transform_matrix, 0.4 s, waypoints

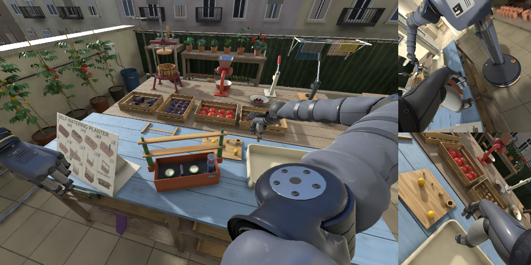R 306 -696 156, -10 7 -99, 76 -64 -12, 48, tips 15 15 125, 24 78 125, 6 78 126, -10 41 66, -22 39 59. L 523 52 315, 0 0 -100, 84 54 0, 31, tips 16 -24 125, 24 -70 126, 6 -70 125, -10 -40 66, -21 -39 59. Base. Head -46 40. Camera 109 -61 686, 53 -55 -65, -72 -69 0
right matrix: 0.647 0.756 -0.101 0.306 0.762 -0.644 0.065 -0.696 -0.016 -0.120 -0.993 0.156; gripper: 0.048; thumb: 0.015 0.015 0.125; index: 0.024 0.078 0.125; middle: 0.006 0.078 0.126; ring: -0.010 0.041 0.066; little: -0.022 0.039 0.059
left matrix: -0.544 0.839 0.000 0.523 0.839 0.544 -0.003 0.052 -0.003 -0.002 -1.000 0.315; gripper: 0.031; thumb: 0.016 -0.024 0.125; index: 0.024 -0.070 0.126; middle: 0.006 -0.070 0.125; ring: -0.010 -0.040 0.066; little: -0.021 -0.039 0.059
base: 0.000 0.000 0.000
head: -0.803 0.706

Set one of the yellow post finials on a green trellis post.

right matrix: 0.377 0.926 -0.002 0.367 0.926 -0.377 0.003 -0.634 0.002 -0.003 -1.000 0.098; thumb: 0.015 0.016 0.124; middle: 0.006 0.078 0.125; little: -0.021 0.040 0.059
left matrix: -0.544 0.839 0.000 0.523 0.839 0.544 -0.003 0.052 -0.003 -0.001 -1.000 0.315
